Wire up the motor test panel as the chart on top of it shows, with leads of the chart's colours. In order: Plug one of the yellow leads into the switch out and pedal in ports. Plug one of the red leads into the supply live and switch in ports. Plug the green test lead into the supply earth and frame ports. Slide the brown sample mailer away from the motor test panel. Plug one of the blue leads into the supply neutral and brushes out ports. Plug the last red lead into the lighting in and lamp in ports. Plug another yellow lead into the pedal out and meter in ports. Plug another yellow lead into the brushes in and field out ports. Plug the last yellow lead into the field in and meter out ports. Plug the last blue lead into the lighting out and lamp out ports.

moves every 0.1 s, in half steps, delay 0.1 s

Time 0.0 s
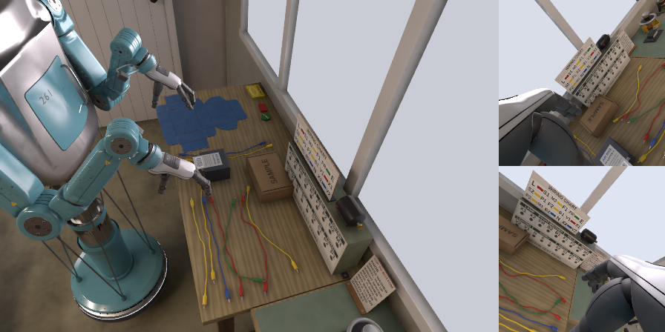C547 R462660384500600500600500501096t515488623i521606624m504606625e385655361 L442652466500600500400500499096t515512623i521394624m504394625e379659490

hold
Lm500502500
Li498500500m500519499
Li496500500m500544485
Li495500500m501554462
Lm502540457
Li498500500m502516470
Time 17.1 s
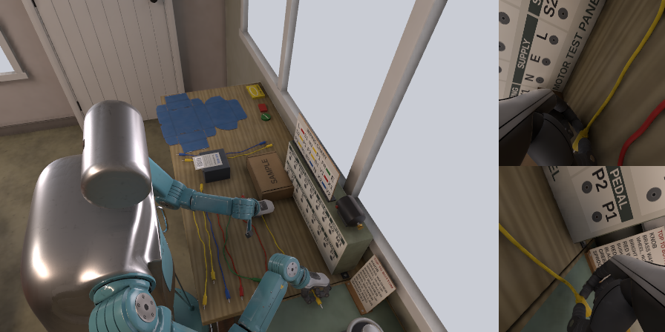C547 R561752348517590461593498536002t517535606i519558607m506544563e491716298 L518758435484591539410502457002t517466606i519442607m506456573e436726432

R485498500500494500500 L496484499t502488494i502512494m500500497
R471496499500486502500 L498462499500502500500t501489495m500500497
R452494498500478502500 L508450492500514498500t500491496i502510495m500500497
R441492496500472500500 L517456485500526500500t500495498i501506497m500500497
R442488498500470500500 L522470482500534500500t500497499i501504498m500500497e512488532
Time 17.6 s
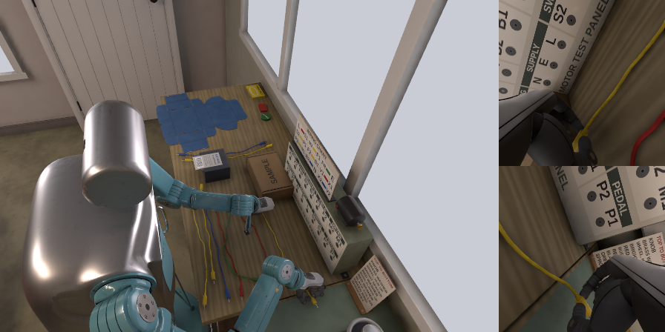C547 R554751348521591463588499547002t517535606i519558607m506544563e486718290 L519751434487591539407502464001t518465605i518442607m506456568e437725434

R449482501500470502500i501495497m500501499 L522482480500538500500m500500497e509486537
R462474505499470502500t501505498i501493496 L522490482500538500500m500500497
R475468508499470502500t501506497i501492495 L524492480500538500500m500500497
R489460513500470502500t500505498i501494496 L524494480500538500500
R498454515500470500500t500503499i501496497 L524494480500536500500
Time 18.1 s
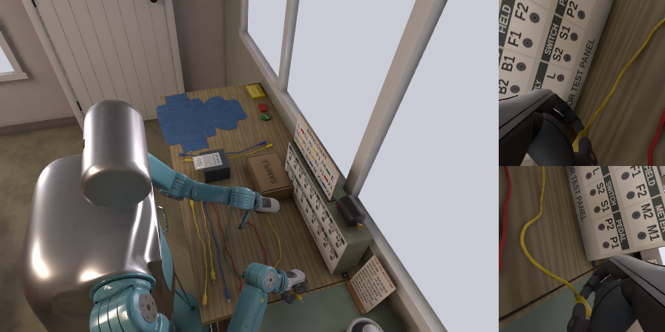C547 R544743350530591471570499572002t517535606i518558607m506545562e486716281 L526746429502591542400502500002t518465606i519442607m506456563e439722441

R506448517500470500500 L522494482500536502500
R513444519500470502500 L522494482500538500500
R518442520500470502500 L522494482500538500500
R518442520500470502500 L522494482500536500500
R518446520500470500500 L524494482498538500500
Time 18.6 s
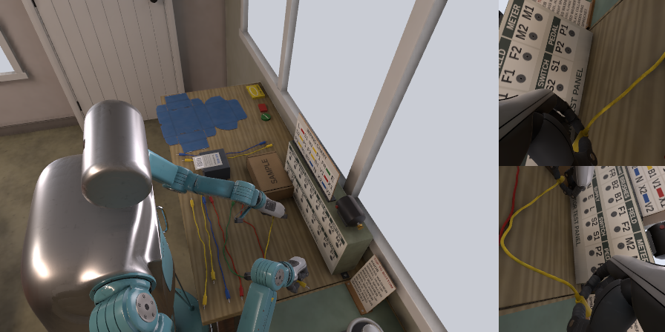C547 R547730355536591479550500587002t517534606i519558607m506545562e495708280 L532745424514590540405501531002t518466606i519442607m506456563e441719447

R519452520500470500500 L522496482498538500500
R519464520500470502500 L523494484500538500500t500496498m500499500
R519476518500468502500 L525494483500536500500
R518492516500468500500i501495497 L525494483500536502500
R518506516500470500500 L524496482500538502500
